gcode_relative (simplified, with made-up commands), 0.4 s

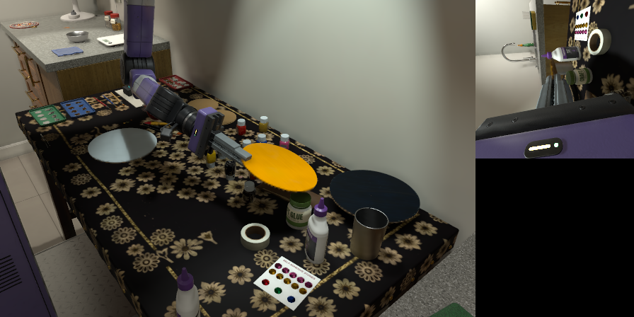R 238 -504 156, 21 -95 -24, -23 19 -95, 3. Camera -251 -1070 618, 54 65 -53, 77 -64 0

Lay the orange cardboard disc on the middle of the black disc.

G91 G1 X74.1 Y-58.0 Z0.8 A-0.6 B-0.5 C-0.9 S0.4
